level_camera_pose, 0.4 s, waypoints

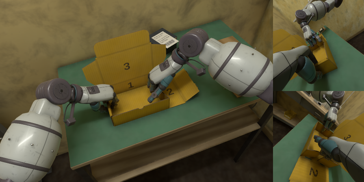R 39 678 558, 2 99 12, -99 4 -13, 0, tips 84 118 98, 33 62 91, 8 62 95. L -177 670 483, 6 98 20, -87 15 -46, 0, tips 21 -43 152, 25 -69 152, 9 -57 79. Base. Camera 710, -8 77 64, 99 10 0
R510669390502599512401504487000t500500500i500500500m500500500 L456668371506598520413515454000t500500500i500500500m500500500 B500500500

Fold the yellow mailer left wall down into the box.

R508663389502599511401504486000m500500499 L456670371507598519413515454000t502493498i500502499m500501500
